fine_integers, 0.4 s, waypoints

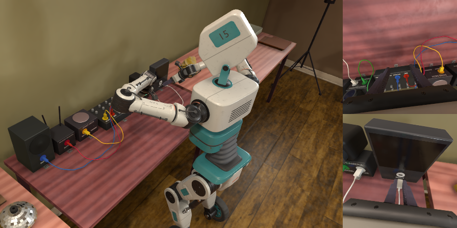R 639 -196 72, 68 14 -72, 20 -98 0, 18. L 439 241 163, 33 6 -94, -19 98 0, 70. Base. Camera -583 1074 1180, 52 -59 -61, -68 -72 11
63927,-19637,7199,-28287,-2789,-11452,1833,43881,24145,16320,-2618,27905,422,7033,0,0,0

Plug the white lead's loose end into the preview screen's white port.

64354,-19539,7177,-28291,-2768,-11452,30,43867,24134,16311,-2622,27905,418,7033,22,3,2
